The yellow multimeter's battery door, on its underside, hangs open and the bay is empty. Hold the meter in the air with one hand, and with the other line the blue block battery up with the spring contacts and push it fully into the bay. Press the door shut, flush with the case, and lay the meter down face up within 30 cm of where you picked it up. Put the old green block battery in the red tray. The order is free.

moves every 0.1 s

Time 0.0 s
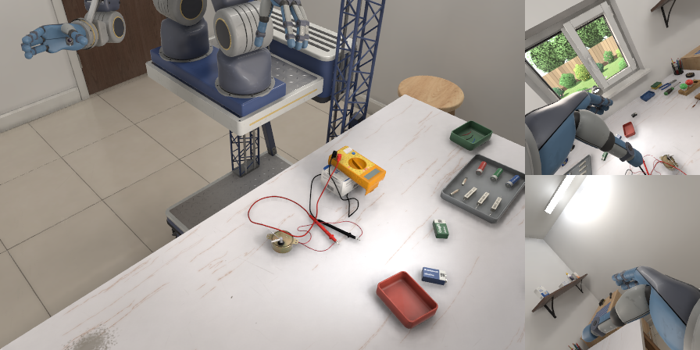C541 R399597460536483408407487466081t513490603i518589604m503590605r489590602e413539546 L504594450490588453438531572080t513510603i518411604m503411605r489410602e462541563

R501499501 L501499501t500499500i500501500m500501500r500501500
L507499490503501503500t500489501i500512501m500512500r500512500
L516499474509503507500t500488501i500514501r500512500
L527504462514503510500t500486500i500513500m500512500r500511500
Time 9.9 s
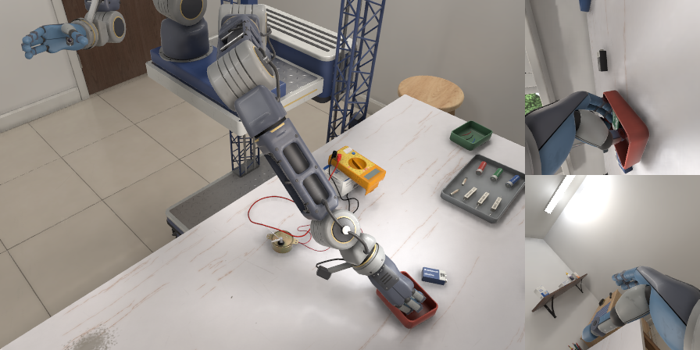C541 R399597459536483408407487466081t513490603i518589604m503590605r489590602e413539546 L566694379557577529455500589021t512476604i518443605m504442605r490448602e489604437

Lt500502500i500498500m500498500r500498500
Lt500503500i500496500m500496500r500496500
Li500497499
Lm500499500
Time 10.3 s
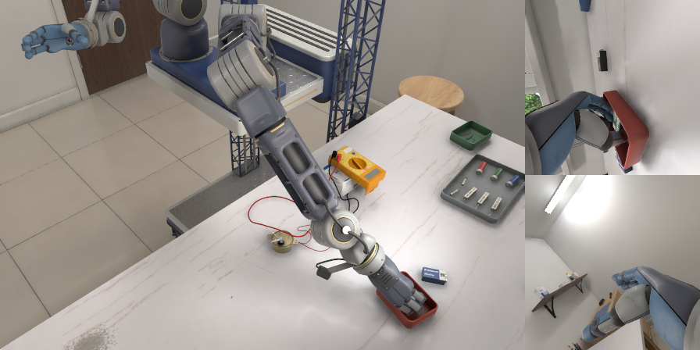C541 R399597459536483408407487466081t513490603i518589604m503590605r489590602e413539546 L566694379557577529455500589027t512480604i518439605m504439605r490445602e489603437

Lt500502500i500501500r500493500
Lt500502500i500500501r500494500
hold
hold
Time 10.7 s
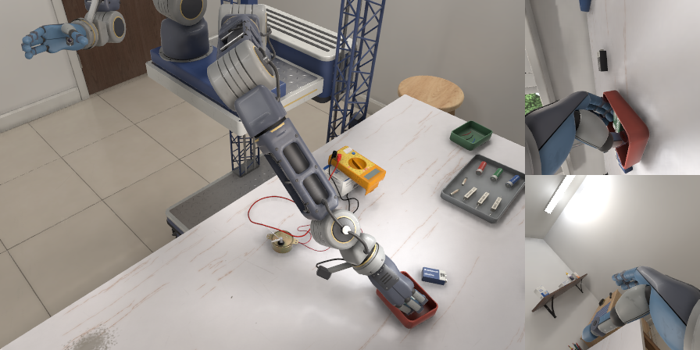C541 R399597459536483408407487466081t513490603i518589604m503590605r489590602e413539546 L566694379557577529455500589029t512481604i518439606m504439605r490439602e489603437

L501483501e503484504
L502469503500501501500e505471507
L510472515501505503500e504470508
L519487528503510506500e499483505
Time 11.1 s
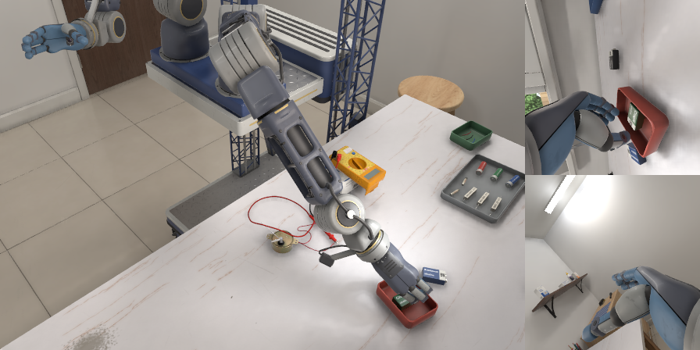C541 R399597459536483408407487466081t513490603i518589604m503590605r489590602e414539546 L567686381557578527458499591030t512482604i518439606m504439605r490438602e490595439

L523496534504513507500e486505498
L521499533502513507500e482519494
L520499529500514506500e490523494
L520495521498518503500
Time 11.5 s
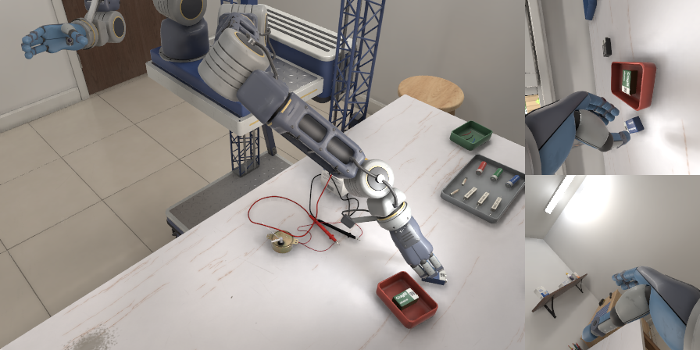C541 R399597459536483408407487466081t513490603i518589604m503590605r489590602e413539546 L577685394553582519477492597030t512482604i518439606m504439605r490438602e485600437

L517492512496522499500
L512490505495523496500
L506491500495522495500
L501492497496519495500
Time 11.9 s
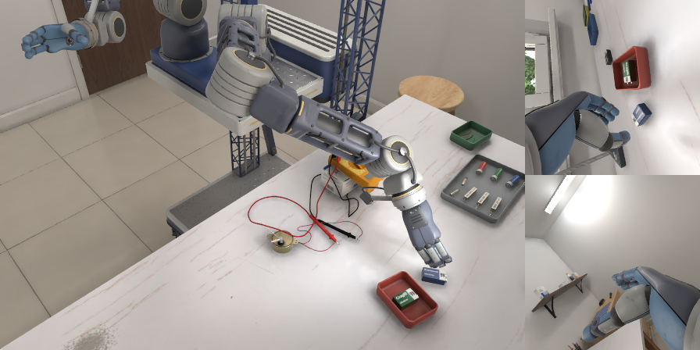C541 R399597460536483408407487466081t513490603i518589604m503590605r489590602e413539546 L582681396559580496509498600030t512482604i518439606m504439605r490438602e488607436

L499493497498516496500e503508499
L498493498499512497500
L497495499499509498500
L499496499499506499500
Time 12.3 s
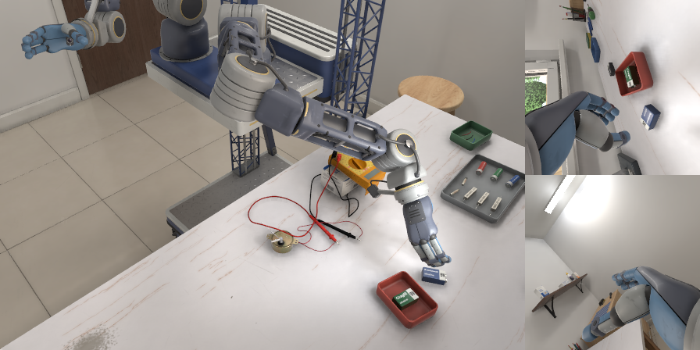C541 R399597459536483408407487466081t513490603i518589604m503590605r489590602e413539546 L581679395561577484526500597030t512482604i518439606m504439605r490438602e489609436

L500498500
hold
hold
L500500501t500501501i500499500m500499500
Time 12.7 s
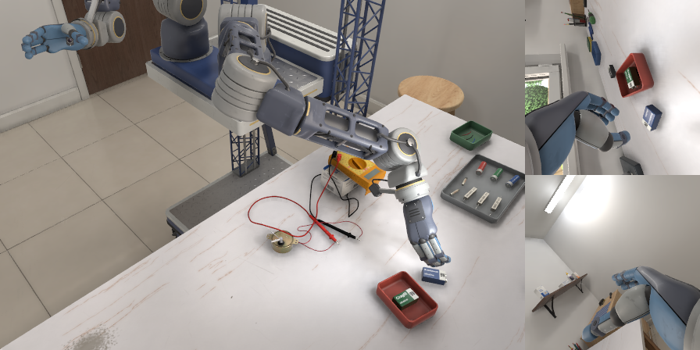C541 R399597459536483408407487466081t513490603i518589604m503590605r489590602e413539546 L581678394561577481530500596030t512482604i518439606m504439605r490438602e489609436

L500505501t500508501i500492500m500492500r500493500
L501512501500499500500
L502518502
L502521502500499500500
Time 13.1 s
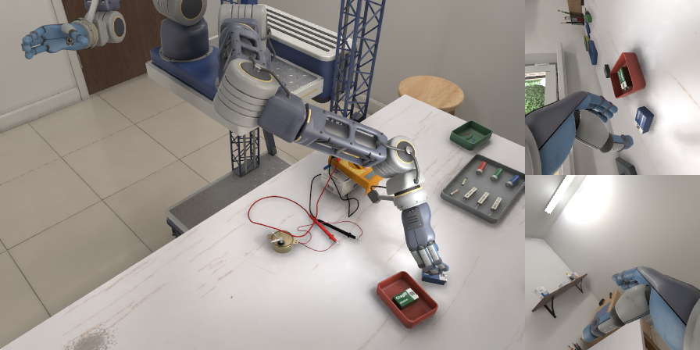C541 R399597459536483408407487466081t513490603i518589604m503590605r489590602e413539546 L582684394561577482529500596045t512489605i518432606m504432605r489432602e490612435

L503521502500498500500e501518499
L504519501
L504516501
L504513501
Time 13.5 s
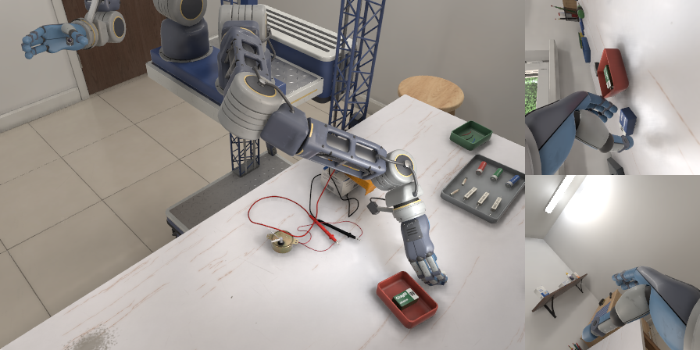C541 R399597459536483408407487466081t513490603i518589604m503590605r489590602e414539546 L583692395562577483527500596045t512490605i518431606m504431605r489432602e492618435

L504511500
L504508499
L503504500
hold
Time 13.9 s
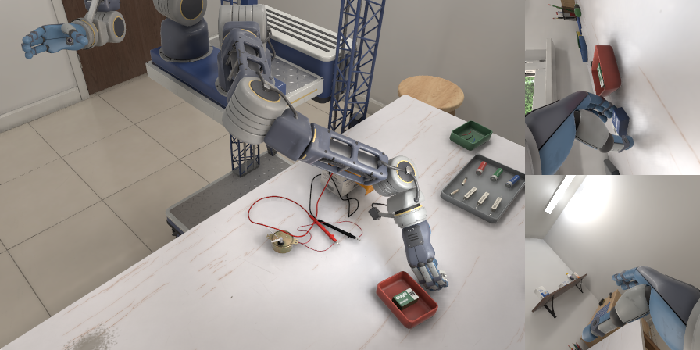C541 R399597459536483408407487466081t513490603i518589604m503590605r489590602e414539546 L584695394561577483527500596045t512490605i517431606m504431605r489432602e494621435

hold
L498489502
L495478503
L493471502e486480500
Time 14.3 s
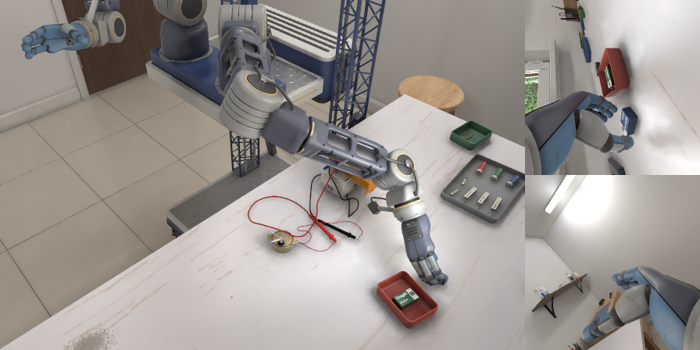C541 R399597459536483408407487466081t513490603i518589604m503590605r489590602e414539546 L583691394562577483527500596045t512490605i518431606m504431605r489432602e492618435

L494472502500499500500
L494475501
L496479500500499499500
L497488500
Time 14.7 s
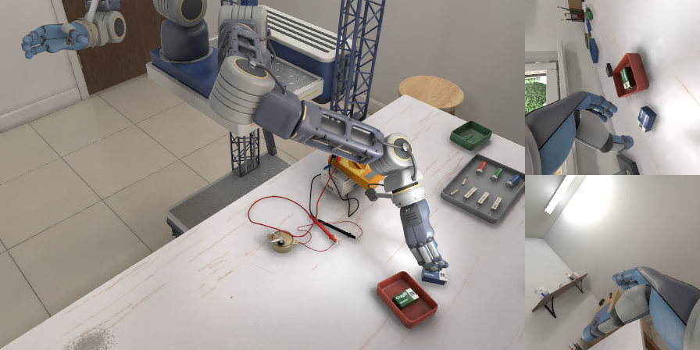C541 R399597459536483408407487466081t513490603i518589604m503590605r489590602e414539547 L580680394562576483526500597045t512490605i518431606m504431605r489432602e488610436

L499494500
hold
hold
hold
L502507501499499500500
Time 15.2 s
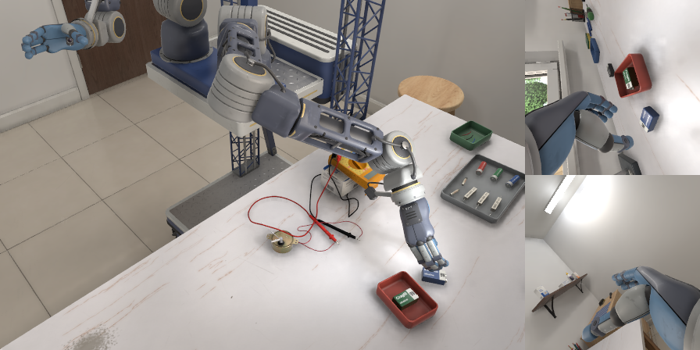C541 R399597459536483408407487466081t513490603i518589604m503590605r489590602e414539547 L580680394562576484526500597045t512490605i518431606m504431605r489432602e487609436

L504516501
L505522501500499501500e506520498
L505523500e505519499
Re499500499 L505522500500499500500
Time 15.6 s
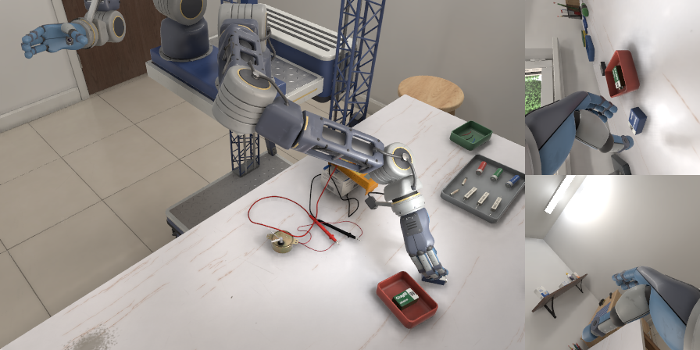C541 R399597459536483408407487466081t513490603i518589604m503590605r489590602e413539546 L582688394562577484524500597045t512490605i518431606m504431605r489432602e490616435

L506519500
L506513500
L505511500
L503505500
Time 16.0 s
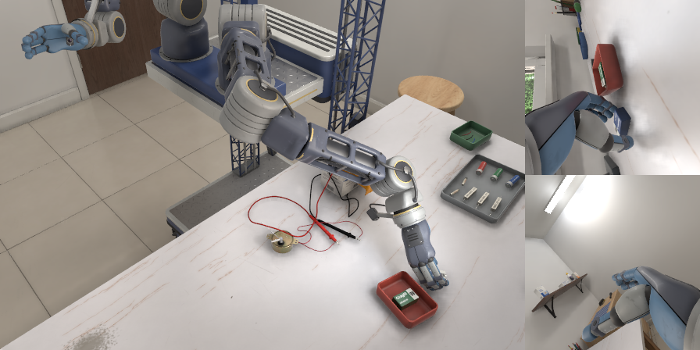C541 R399597459536483408407487466081t513490603i518589604m503590605r489590602e413539546 L584695394562577485524500597045t512490605i518431606m504431605r489432602e493621435

hold
hold
L501501501t500494500i500506500m500506500r500506500
Lt500488500i500512500m500512500r500512500
Lt500488500m500512500r500512500
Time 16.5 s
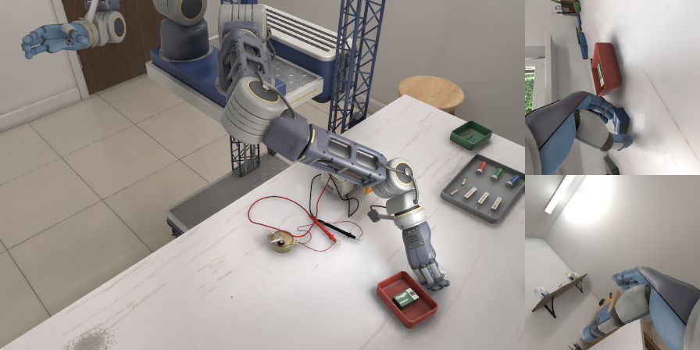C541 R399597459536483408407487466081t513490603i518589604m503590605r489590602e413539546 L585695393562577484524501597036t512485605i517435606m504437606r489437603e493621435

Lt500488500i501513500m500511500r500508500
Lt501491498i501507499m500503499r500506500
Lt502480493i501512496m500506497
Lt504470486i500517493m500509495
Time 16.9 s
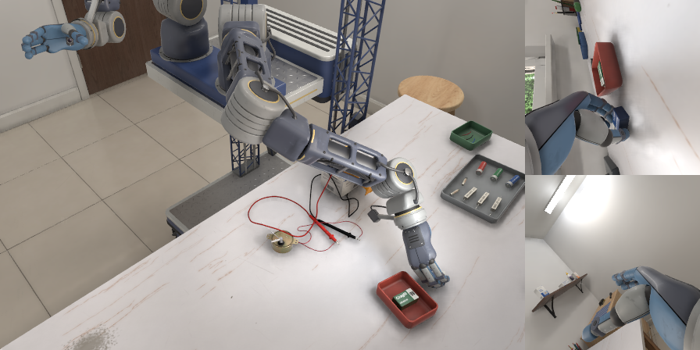C541 R399597459536483408407487466081t513490603i518589604m503590605r489590602e413539546 L585695393562576484524501597021t513477605i517443606m504443606r489447603e493621435

Lt503470486i500518493m500511495
Lt503470486i500520493m500513495r500502500
Li500521493
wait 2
Rr500499500
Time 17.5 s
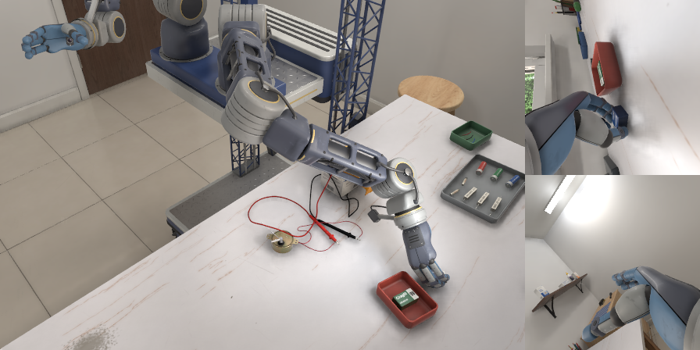C541 R399597459536483408407487466081t513490603i518589604m503590605r489590602e413539546 L585695393562576484524501597020t513475604i517442605m503442605r489449603e493621435

Ri501500500m501500500r500483501
Ri502500500r501456489
Rm502500500r502448464
Rr502465456
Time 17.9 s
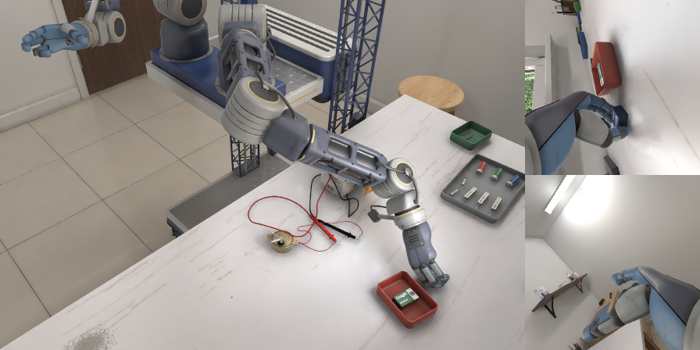C541 R399597459536483408407487466081t513490603i519589604m504590605r490545590e413539546 L585695393562576484524501597020t513475604i517442605m503442605r490449603e493621435

Rr501488467 Lt502471487
hold
Rr500500495
R500501499501500500500t500505501i500493501m500494500 L500499502
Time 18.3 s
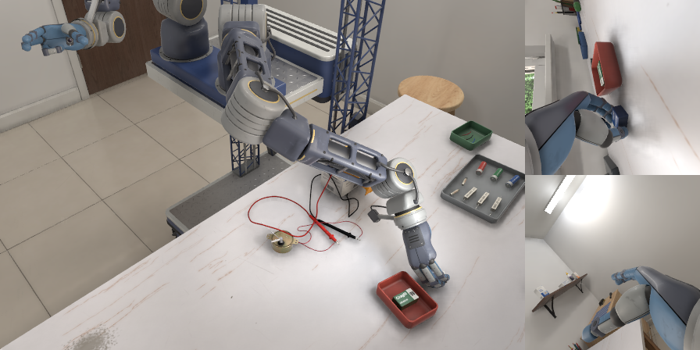C541 R399597459536483408407487466081t513489603i520589604m505590605r491534557e413539546 L585695393562576484524501597020t513475604i517442605m503442605r490449603e493621435

R496512491506503499500t500512501i500486501m500488500 L500493502
R492524481512506498500t500513501m500488500 L500484501
R491534473517507497500t500505500i500496500m500495500 L499477501t500478491i499517495m501512496e495485500
R492541470520507495500t500504500i500498500m500496500 L498474500500500501500t500480492i499515495m501511496e495484500
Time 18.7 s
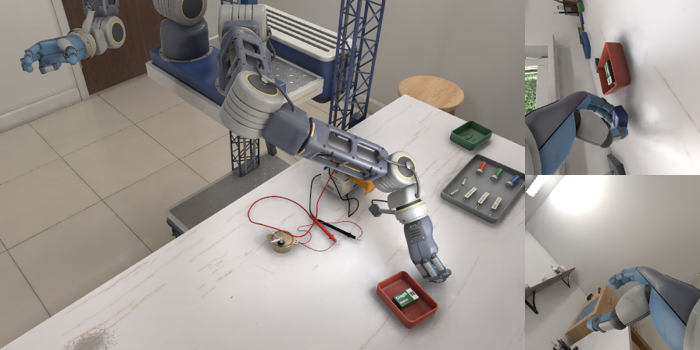C541 R396604453531493405405493470063t513501605i520576605m505578605r491534556e412541542 L585692394562577485524500597020t513475604i518442605m503442605r490449603e492617435

R495546470522507494500t500508500i500495500m500496500r500500499 L492473499499501504500
R500548472522505493500t500502500i500498500m500497500 L485473498499502506500i500514496
R506550474522503491500t500511500i500495500m500495500 L480478498499503508500
R512549477522502489500t500498500i500502500m500500499 L478479498498503509500
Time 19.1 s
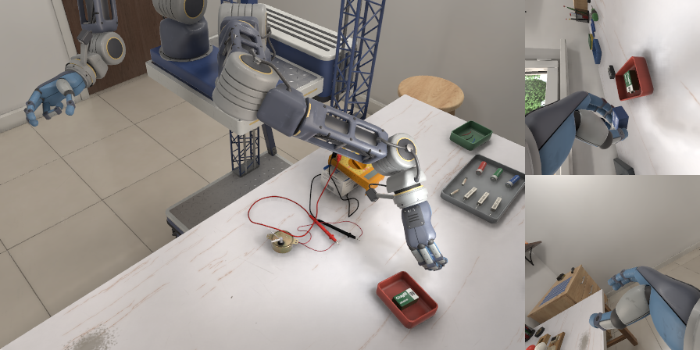C541 R395628439524524406403514479054t513507605i520573605m505574605r491534555e410547531 L579680393556581482526503596020t512476604i517443605m503443605r489449603e490607436

R519547479522500488500m500501500r500500501 L476480499498503510500
R526544481522498487500 L475481500499503510500e492477505
R533537484521497485500 L476481501500503510500e493479505
R540528486520495483500 L476481502500503511500e494479506
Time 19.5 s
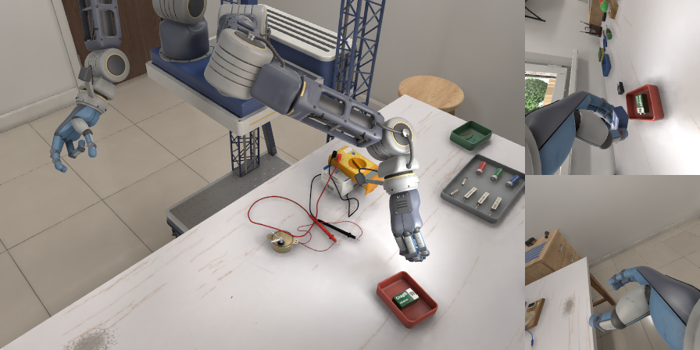C541 R405648431532546418409538486057t513505605i520575605m505575605r491534556e413553522 L568672392543588479530509595020t512476604i517443605m503443605r489449603e487597438

R546517488519493482500 L476481503499503511500
R551510490518492481500 L475483504500502511500
R555503492516492481500 L475482505500502511500
R557501494515491481500 L475483506500503511500
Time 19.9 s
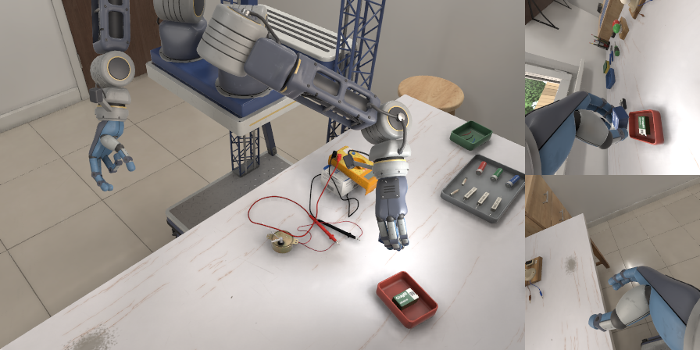C541 R427654426554553435425565490058t513504605i520575605m505575605r491534556e427554516 L557665394527593477531514594020t512476604i517443605m503443605r489449603e485587441

R558500497513490480500 L476483508501503511500
R558500498511490480500 L476483508501503511500
R557501498509490479500 L476483509501502511500e493483508
R558502498507489479500 L476484509502502510500
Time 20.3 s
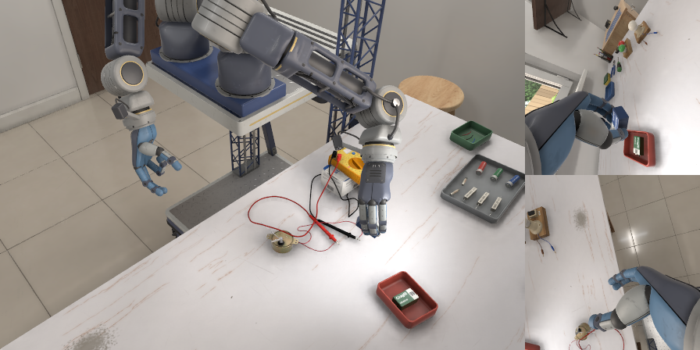C541 R449654424574545451445583493058t513504605i520575605m505575605r491534556e433558510 L547659396513597478532517593020t512476604i517443605m503443605r489449603e483579445

R557501497505489478500 L476484510502503510500
R558501497503489477500 L476484511502503511500
R555502496500490476500 L477484512502502511500
R552503495498491475500e477540477 L478485512502502511500
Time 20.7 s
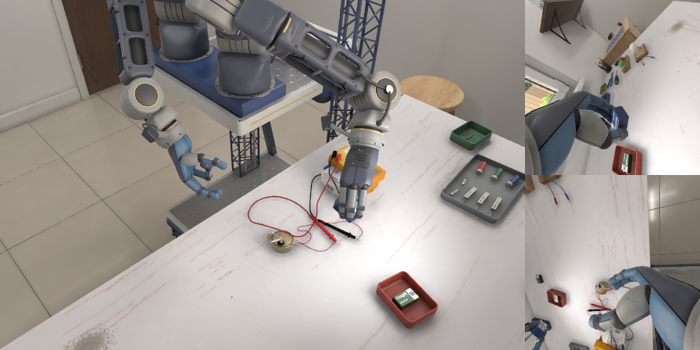C541 R477654422593516468481598492058t513504605i520575605m505575605r491534556e428568502 L535652401496598481533519593020t512476604i517443605m503443605r489449603e481571449

R547502493495492475500 L479486512502502510500
R542501492493493475500 L480486511502503509500t502478493
R536501491491496475500 L482487511502503508500e496491507
R531501490490498476500 L484489511503502508500
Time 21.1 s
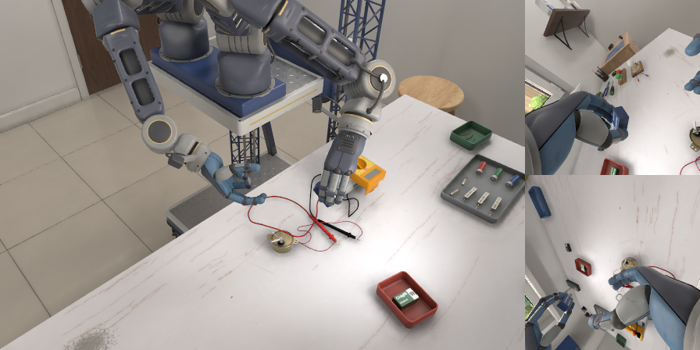C541 R496654419595478478518597482058t513504605i520575605m505575605r491534556e419589493 L526647406482597485533520592020t512476604i517444605m503443605r489449603e480565453

R524500490490500478500 L486489510503501507500
R519499491490502481500 L488490509502501506500
R514498492491503484500 L489492509501502506500
R511498493493502487500 L491493507501502505500
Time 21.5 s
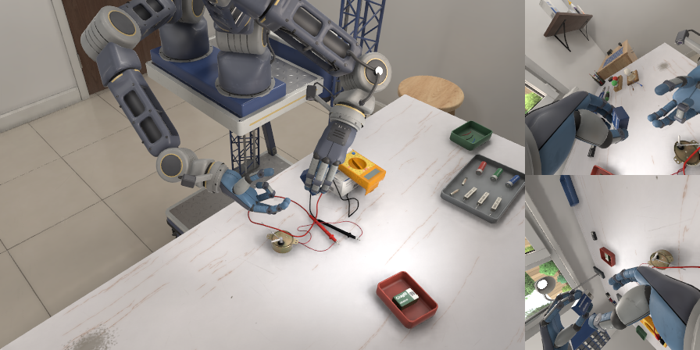C541 R504653414584450482544584468058t513504605i520575605m505575605r491534556e416610489 L520643410473595489533521592020t512477605i517444605m503443605r490449603e479562456

R507499496496501492500 L495495505501501503500
L497497503
R501499501 Lt503477492
L500498501
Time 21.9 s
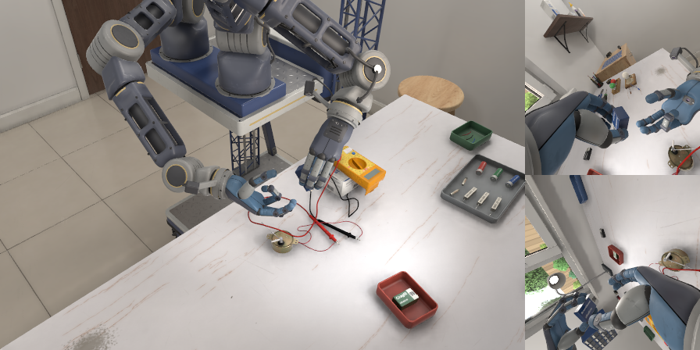C541 R506652413580443483549580465058t513504605i520575605m505575605r491534556e417615488 L518642411470595490534520592020t512477605i517444605m503443605r489449603e479561457

hold
hold
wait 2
R500498502
hold
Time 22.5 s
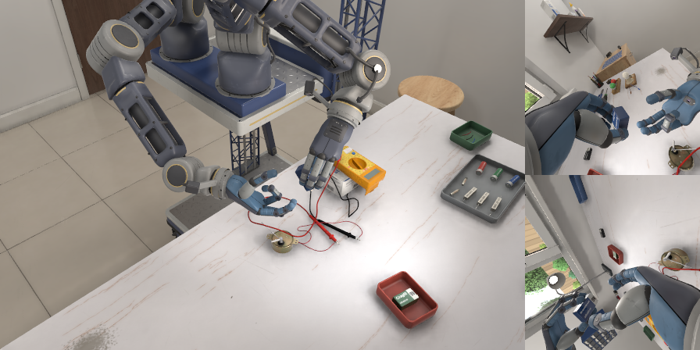C541 R506652413581443483549580465058t513504605i520575605m505575605r491534556e417615488 L518642411470595490534520592020t512477605i517444605m503443605r489449603e479561457

R500498502
hold
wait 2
R505494501500501499500
R510490501500502499500
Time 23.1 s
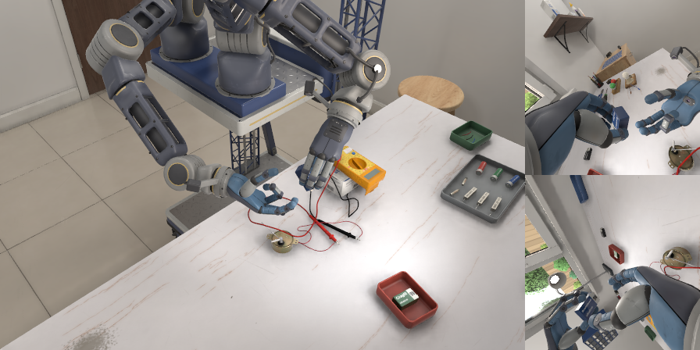C541 R507651413580443483549579464058t513504605i520575605m505575605r491534556e417615489 L518642411470595490534520592020t512477605i517444605m503443605r489449603e479561457

R513487501499502500500
R514486500499502500500
R514488500
R512490500
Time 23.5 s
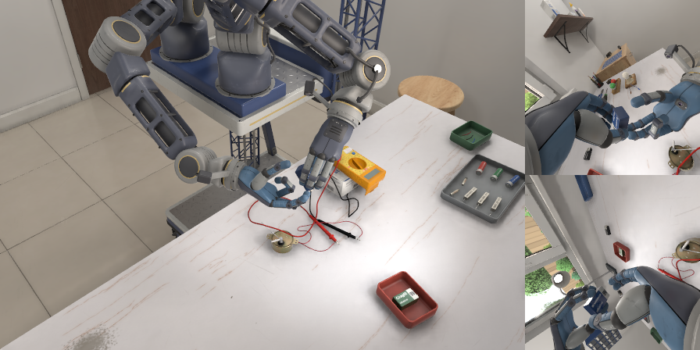C541 R513646413580442481549579463058t513504605i520575605m505575605r491534556e419613488 L518642411470595490534520592020t512477605i517444605m503443605r489449603e479561457

R510491499
R507493499
R504496500
R502498501
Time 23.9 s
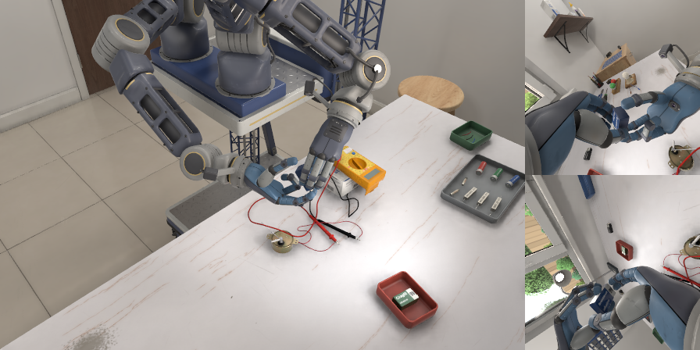C541 R515644412580442481549579463058t513504605i520575605m505575605r491534556e421612488 L518642411470595490534520592020t512477605i517444605m503443605r489449603e479561457

hold
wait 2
Rt500504500i500496500m500495500
hold
Rt500504500i500496500m500495500
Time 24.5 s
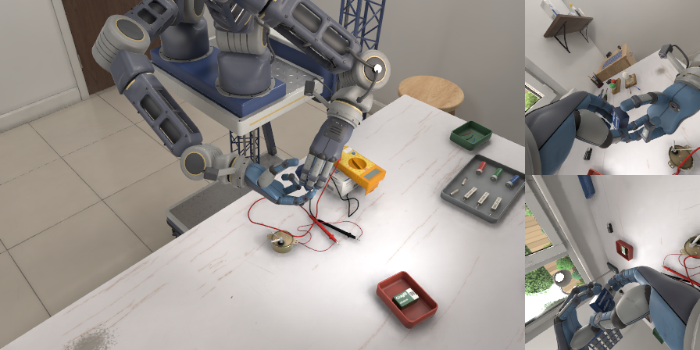C541 R515644412580442481549579463051t513507605i520572605m505571605r491534556e421612488 L518642411470595490534520592020t512477605i517444605m503443605r489449603e479561457

Rt500504500i500495500m500495500
Rt500504500i500499500m500500499
Rt500504500i500501500m500501500
Rt500504500
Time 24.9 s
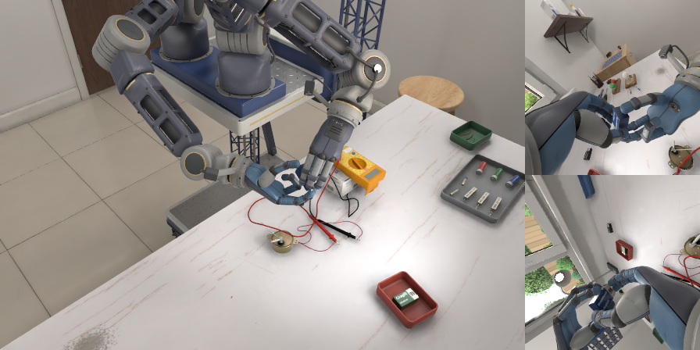C541 R515644412580442481549579463047t513511605i520571605m505571605r491534556e421612488 L518642411470595490534520592020t513477605i517444605m503443605r489449603e479561457

Rt500504500
Rt500499500
Rt501511498i500493500m500493499r500500498
Rt502524494i499487499m500487497
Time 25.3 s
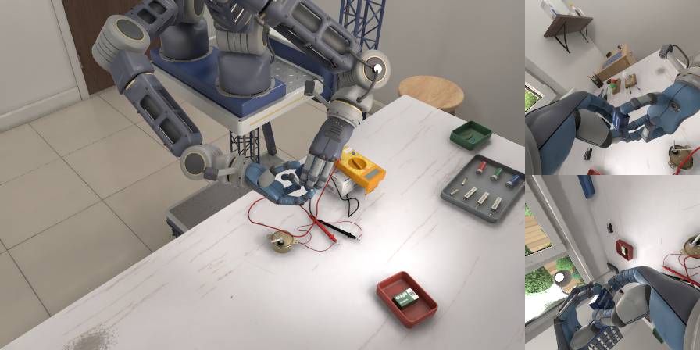C541 R515644412580442481549579463043t513514604i520571606m505569605r491534555e421612488 L518642411470595490534520592020t512477605i517444605m503443605r489449603e479561457

Rt503533490i499482498m499483496r500500497
Lt504476490i499514495
Rt503532489i499482497m500482495r500500498 Lt503477492i499513496
Rm500482495r500500498 Lt504474490i500515495
Rr500500498 Lt503477492i500513496
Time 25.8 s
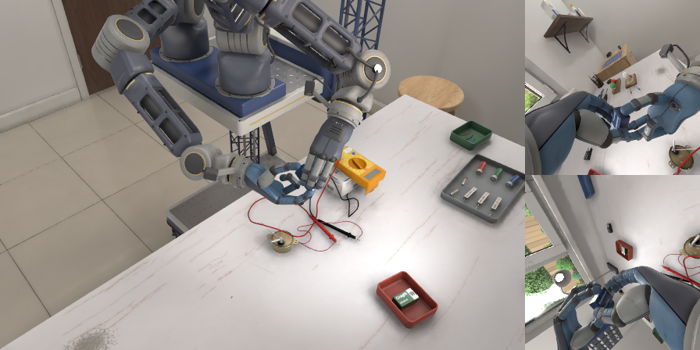C541 R515644412580442481549579463039t513516604i520568605m505568605r491534552e421612488 L518642411470595490534521592020t512476604i517444605m503443605r490449603e479561457

Lt504474490i500515495m501511496
Rr500500498 Lt502486496i500508498m501505498
Lt499500500i501500500m499500500
Lt500502500i500498500m499498500r500498500
Rr500501498 Lt500504500i500496500m500496500r500495500
Lt501508500i500493500m500492500r500489500
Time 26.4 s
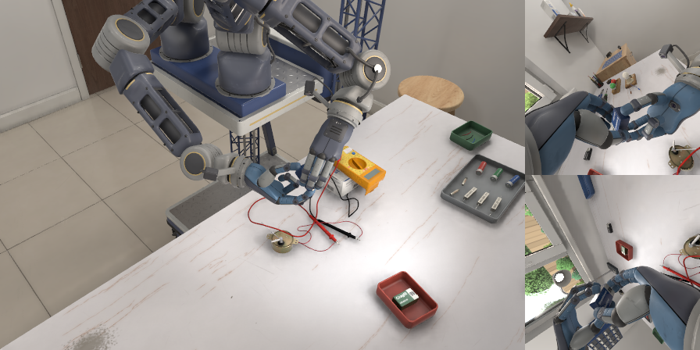C541 R515644412580442481548579463039t513516604i520568605m505568605r491534549e421612488 L518642411470595490534521592026t512479605i517441605m503441605r489448602e479561457

Li500493500r500489500
Lt500504500i501497500m500498500r500490499
Rr500501499 Lt500501500i501500500r500495500
Lr500499500
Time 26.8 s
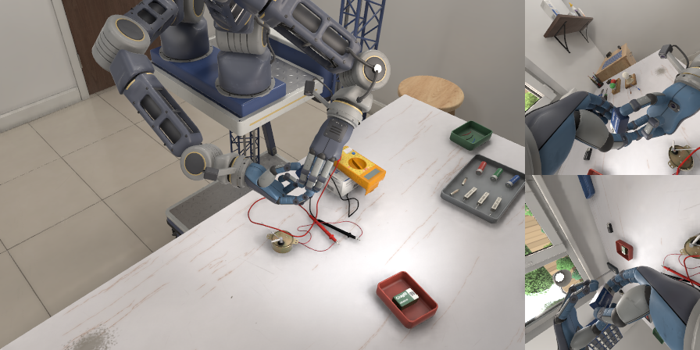C541 R515644412580442481549579463039t513516604i520568605m505568605r491536547e421612488 L518642411470595490534520592037t512485605i518436605m503436605r489436602e479561457

Li500501500
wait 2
L506484503t500511500i500489500m500488500r500488500
L512472507500501499500t500522499i500477499m500476500r500479501
L522483517498503495500t500523498i500479499r500478500e509494505
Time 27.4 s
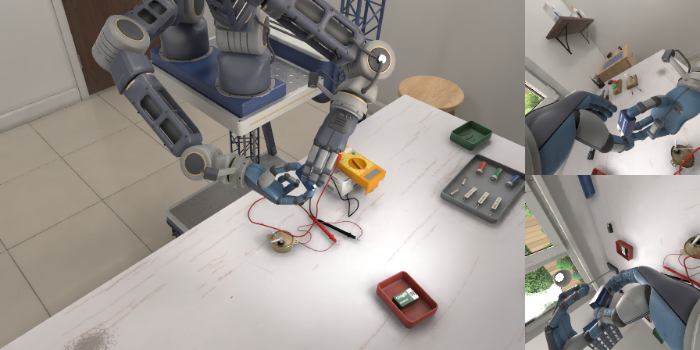C541 R515644412580442481549579463039t513516604i520568605m505568605r491536547e421612488 L521636412471595490534520592058t512495605i518425606m503425606r489425603e480558460

L529505526495506490500m500486500r500485499e515504495
L532521532494508487500i500495499e521510490
L532527534494509486500e525513489
L531529537494509486500e527515489
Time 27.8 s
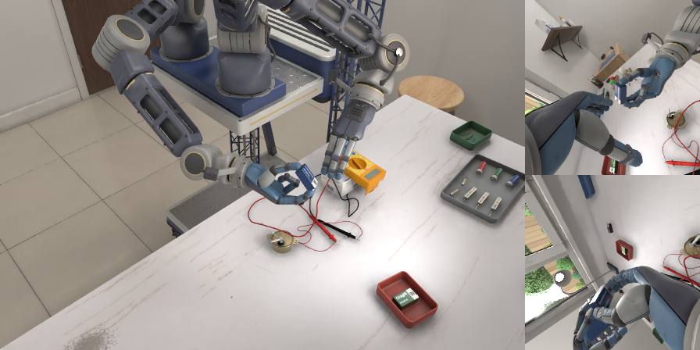C541 R515644412580442481549579463039t513516604i520568605m505568605r491536547e421612488 L534643423486598484547521586080t512510603i518411604m503411606r489410602e488561457

L530528539494509486500e528515490
L528526540493510485500e529516491
L527525541493510484500e530516493
L524524542493509484500e530515495
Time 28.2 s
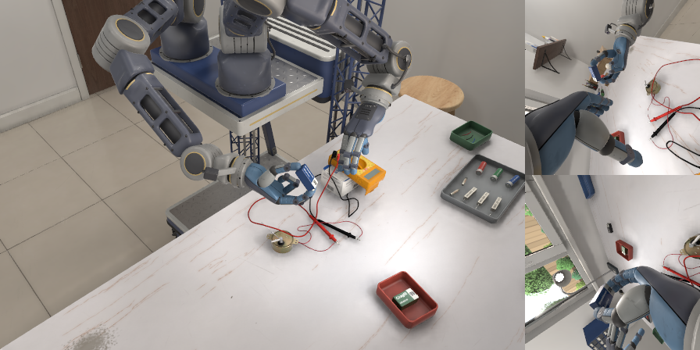C541 R515644412580442481549579463039t513516604i520568605m505568605r491536547e421612488 L546653437501597476561518577080t512510603i518411604m503411606r489410602e501568453

L521521541494508484500e530515497
L517518538495507485500e527513499
L514514533495507486500e524512500
L511511527496506489500
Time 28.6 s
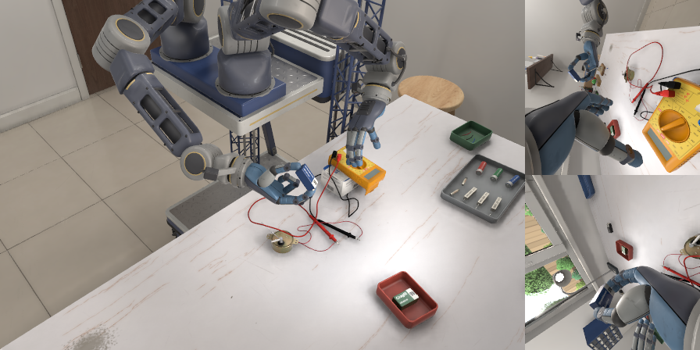C541 R515644412580442481549579463039t513516604i520568605m505568605r491536547e421612488 L556663455521591465573509568080t512510603i518411604m503411606r489410602e513573452

L509508522498504491500
L505504514499502495500
L502501506499501498500
hold
